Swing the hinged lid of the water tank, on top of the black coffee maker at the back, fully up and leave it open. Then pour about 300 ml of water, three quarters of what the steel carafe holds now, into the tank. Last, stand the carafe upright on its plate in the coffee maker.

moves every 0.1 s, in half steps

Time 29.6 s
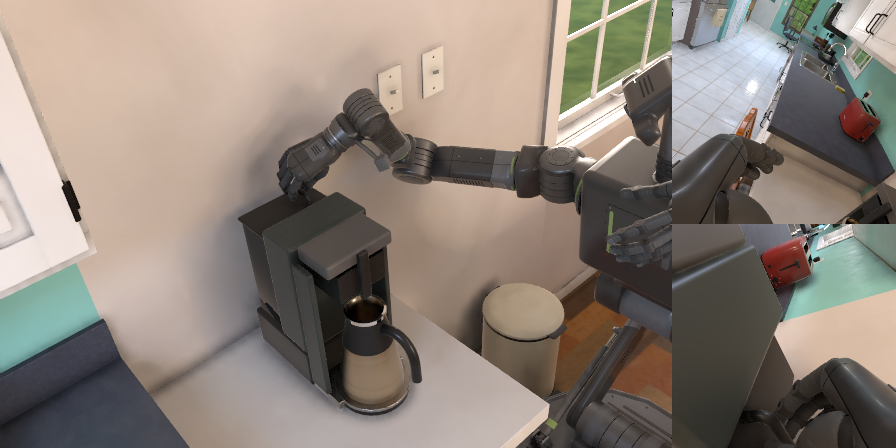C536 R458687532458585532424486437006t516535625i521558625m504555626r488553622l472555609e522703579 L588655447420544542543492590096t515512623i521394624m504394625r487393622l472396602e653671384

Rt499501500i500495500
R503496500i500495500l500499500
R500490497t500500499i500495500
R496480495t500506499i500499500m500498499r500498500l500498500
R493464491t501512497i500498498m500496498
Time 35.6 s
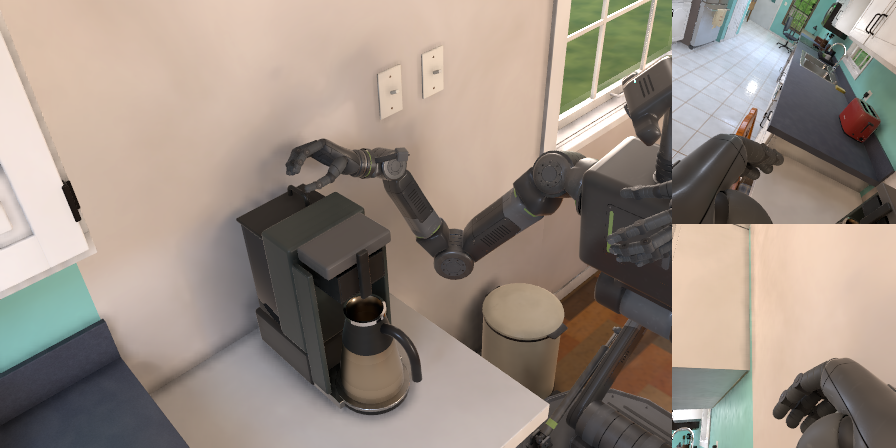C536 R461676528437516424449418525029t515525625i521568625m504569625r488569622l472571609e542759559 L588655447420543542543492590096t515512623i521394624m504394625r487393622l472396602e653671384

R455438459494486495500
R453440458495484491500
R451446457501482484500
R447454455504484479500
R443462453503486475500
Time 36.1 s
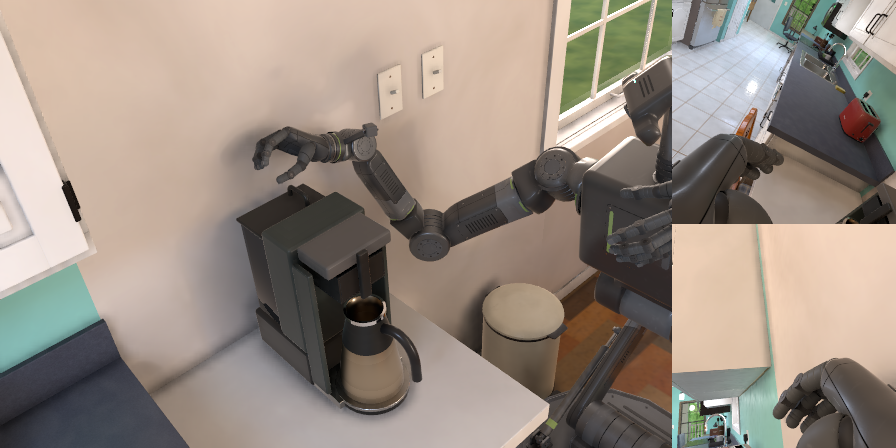C536 R449663516450522416436425518029t515525625i521568625m504569625r488569622l472571609e527741557 L588655447420543542543492590096t515512623i521394624m504394625r487393622l472396602e653671384

R442470448505488474500
R444478450505492474500
R450486452504494476500
R461492459505498481500
R471496469505498486500
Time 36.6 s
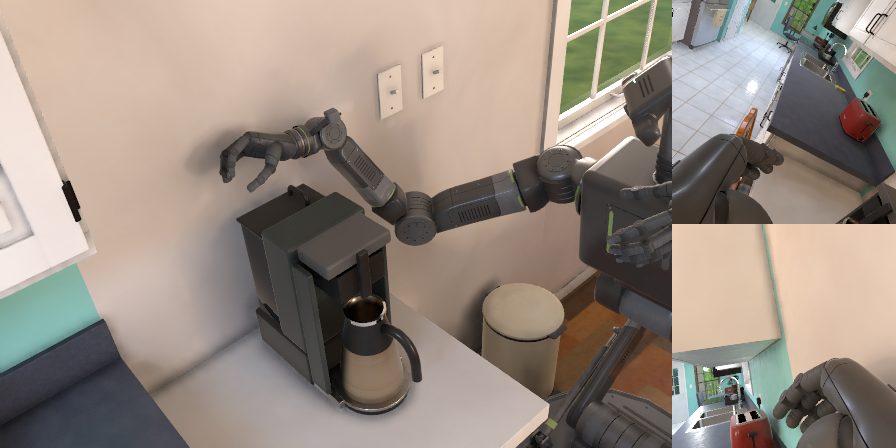C536 R436660505461535415421439511029t515525625i521568625m504569625r488569622l472571609e519724551 L588655447420544542543492590096t515512623i521394624m504394625r487393622l472396602e653671384

R480498477503500490500
R489498486501500494500
R498498494500500497500
hold
hold
hold
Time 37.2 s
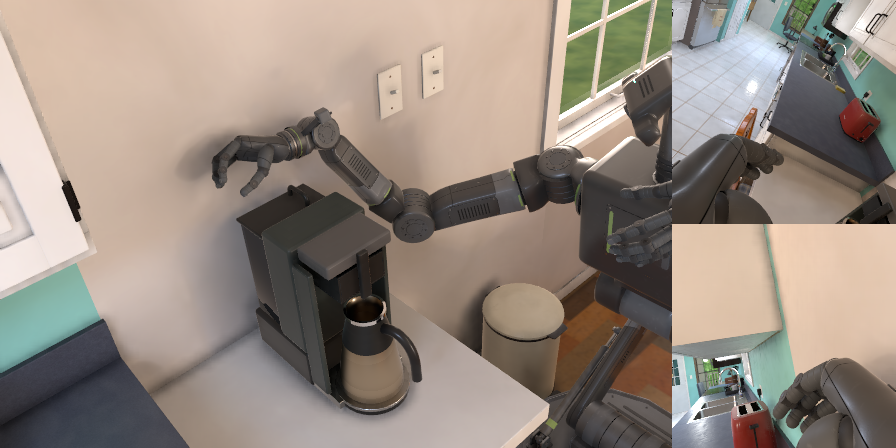C536 R434661503463537415419442510029t515525625i521568625m504569625r488569622l472571609e518720549 L588655447420544542543492590096t515512623i521394624m504394625r487393622l472396602e653670384

R506496501506500501500t500498499i500502500m500502500r500502500l500502500
R510498503511500501500t500493499i500508500m500507500r500507500l500508500
R518498507521498501500t500490500i500510500m500510500r500510500l500510500
R524500512528498501500
R528500514534498502500
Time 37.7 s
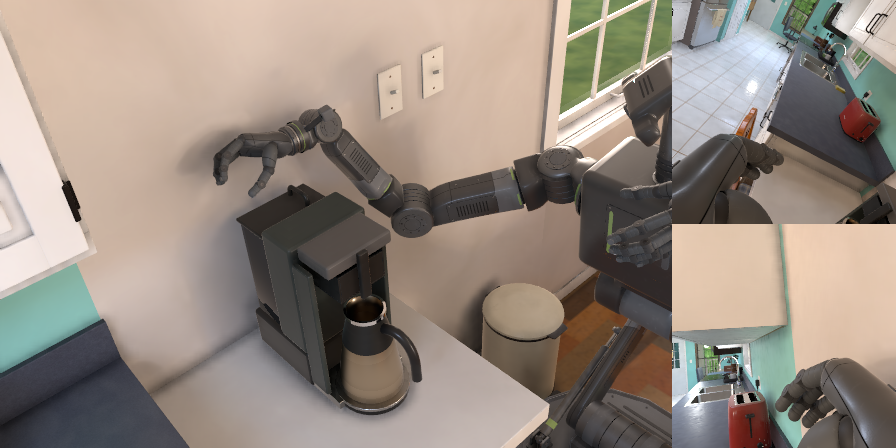C536 R436662504464547420419441502046t515516625i521578625m504578625r488578622l472580609e517718552 L588655447420543542543492590096t515512623i521394624m504394625r487393622l472396602e653670384

R531502514537498502500
R532502516538496503500
R532502516540496502500
R533502517540498502500
R533502517540498502500
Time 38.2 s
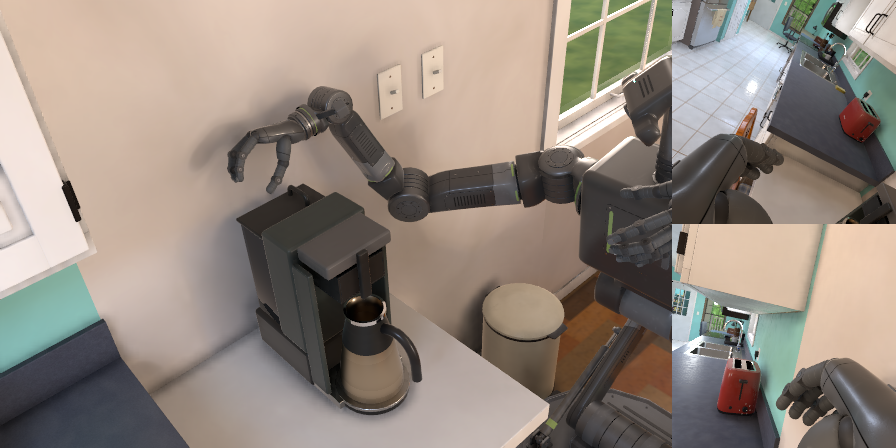C536 R443664509464570439421442481049t515515625i521579625m504579625r488579622l472581609e517711558 L588655447420543542543492590096t515512623i521394624m504394625r487393622l472396602e653671384

R532504518540498502500
R531504517540498502500
R531506517540500502500
R531506517537500502500
R531508517540500502500
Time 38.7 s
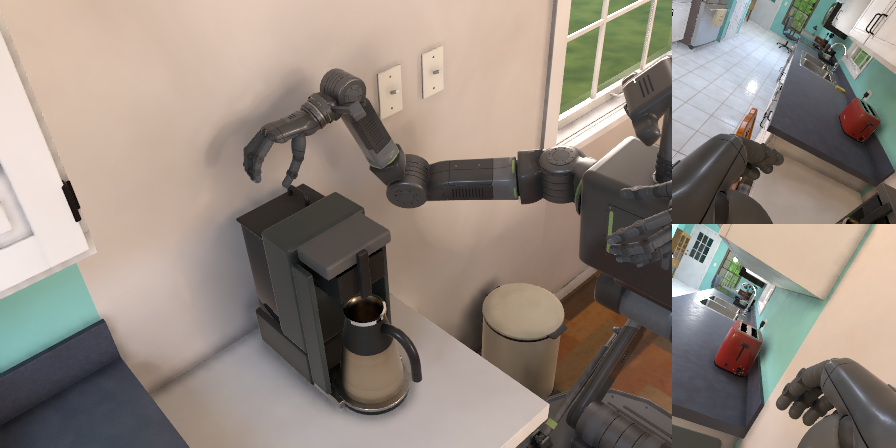C536 R450667515462586465422450462049t515515625i521579625m504579625r488579622l472581609e517706562 L588655447420544542543492590096t515512623i521394624m504394625r487393622l472396602e653671384

R529508518540500502500
R529510518540500502500
R527512519540500502500
R526514518540498502500
R525514516537498502500
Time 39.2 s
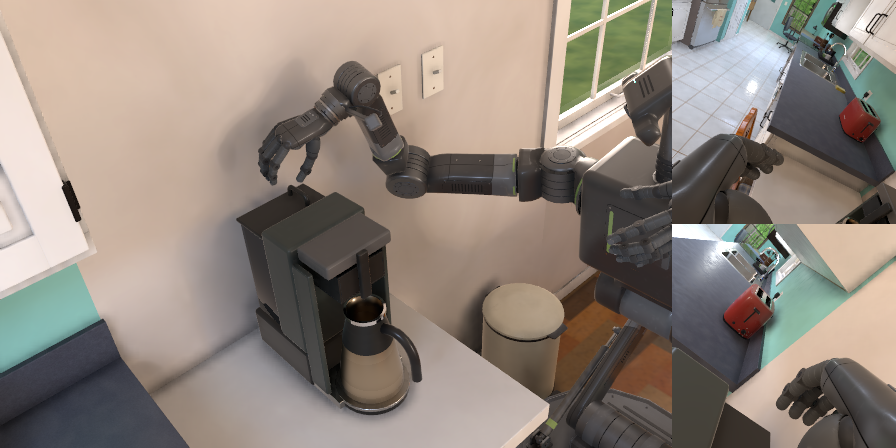C536 R456671521460592496423464446049t515515625i521579625m504579625r488579622l472581609e517702565 L588655447420544542543492590096t515512623i521394624m504394625r487393622l472396602e653671384

R525516519537500502500
R523516520538500503500
R522516518537500502500
R521514517534500502500
R515510513526500500500
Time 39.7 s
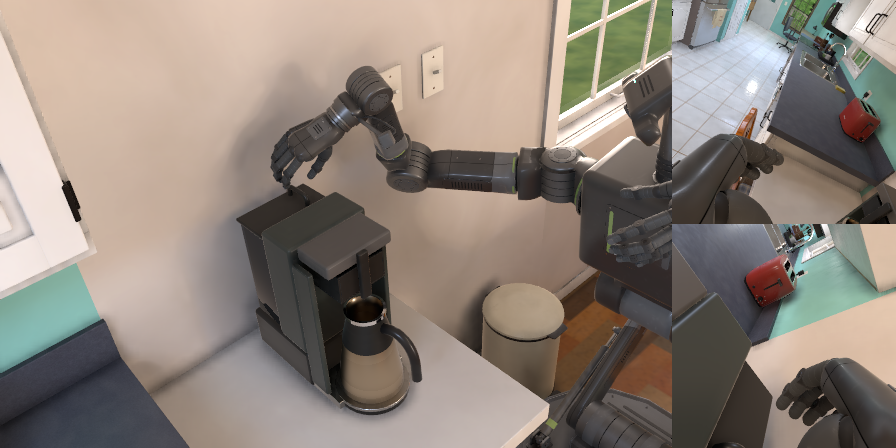C536 R460675526458588522424480438049t515515625i521579625m504579625r488579622l472581609e518700568 L588655447420544542543492590096t515512623i521394624m504394625r487393622l472396602e653671384

R512506509517498502500
R508502504508498501500
hold
hold
R502496499
hold
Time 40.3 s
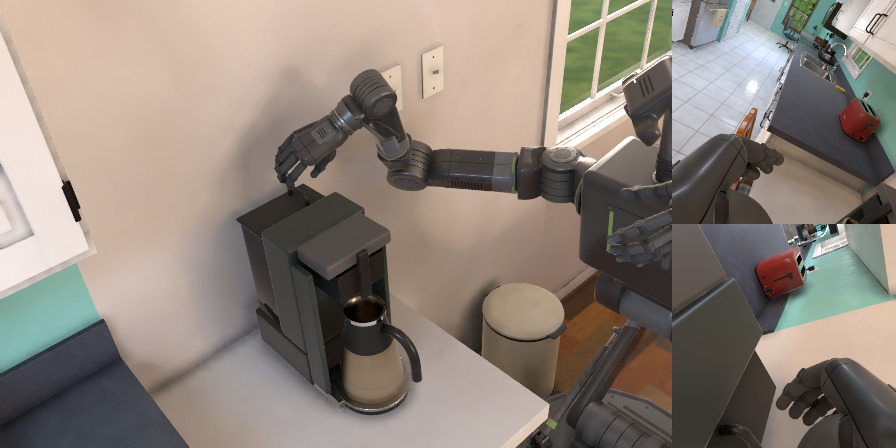C536 R462676528457585531425486436049t515515625i521579625m504579625r488579622l472581609e518700569 L588655447420544542543492590096t515512623i521394624m504394625r487393622l472396602e653671384

R501500502t500507500i500495500m500495500r500495500l500496500
R500506503
R495516506m500495500r500495500l500496500
R491526512t500505500i500496500m500495500r500494500l500496500
R487534515t500505500i500496500m500495500r500494500l500496500
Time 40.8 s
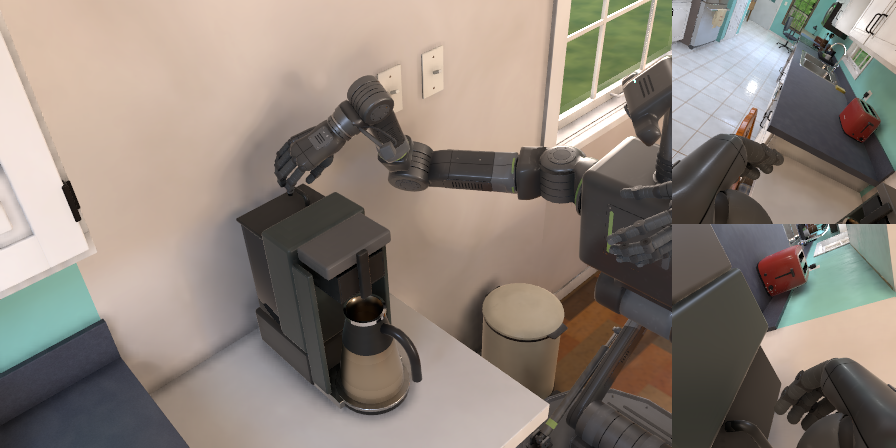C536 R460680529457585531425486436037t515522625i521573625m504573625r488574622l472576609e519702572 L588655447420543542543492590096t515512623i521394624m504394625r487393622l472396602e653671384

R485536517t500505500i500496500m500495500r500494500l500495500
R488532514502500499500t500505500i500496500m500495500r500494500l500495500
R493520511t500505500i500496500m500495500r500494500l500495500
R496510505t500505500i500496500m500495500r500494500l500495500
Rt500505500i500496500m500495500r500494500l500495500
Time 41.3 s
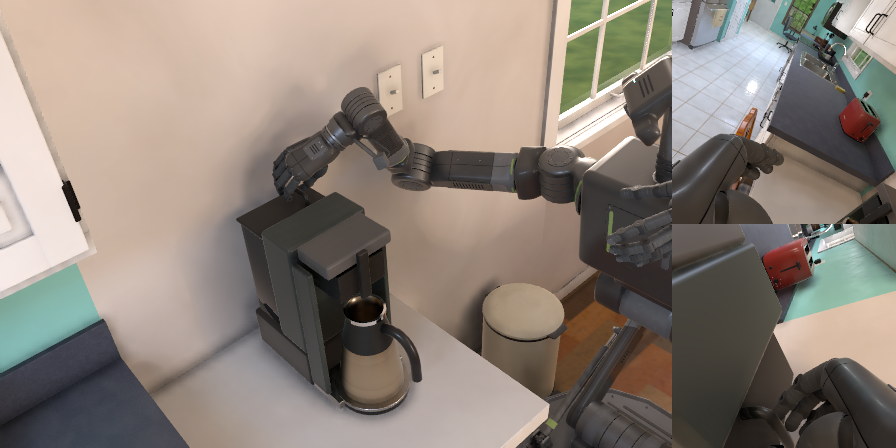C536 R457687532458585532425487436022t515529625i521567625m504565625r488564622l472569609e521706576 L588655447420544542543492590096t515512623i521394624m504394625r487393622l472396602e653671384

Rt500506500i500496500m500495500r500494500l500494500
Rt500505500i500496500m500495500r500494500l501494500
Rt500506500i500496500m500495500r500494500l501494500
Rt500506500i500496500m500495500r500494500l500494500
Rt500506500i500496500m500495500r500494499l500494500
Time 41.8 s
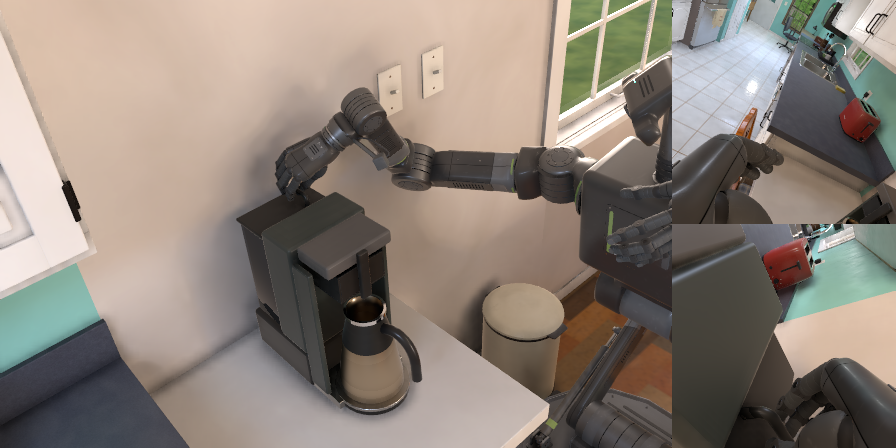C536 R457687533458585532425487436008t515537625i521561625m504558626r487555622l473560609e521706577 L588655447420544542543492590096t515512623i521394624m504394625r487393622l472396602e653671384

Rt500501499i500495500m500494499l500494500
Ri500495500m500499499l500495500
Ri500495500
Ri500495500
R504496499i500495500
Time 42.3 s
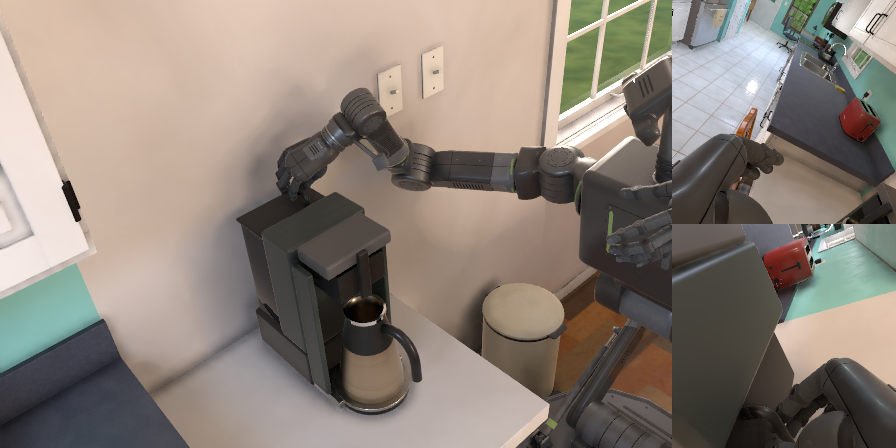C536 R457687532458585532425487436004t515537624i521553626m504557625r487551621l472553609e521706577 L588655447420544542543492590096t515512623i521394624m504394625r487393622l472396602e653671384

Rt501512497i499495498m501496499
Rt502520493i499492496m501494498
Rt502523491i499491495m501493497
Rt503526488i499490495m500491496
Rt503528486i499488494m500490495
R502490496t504530484i499487493m500489494r500499500
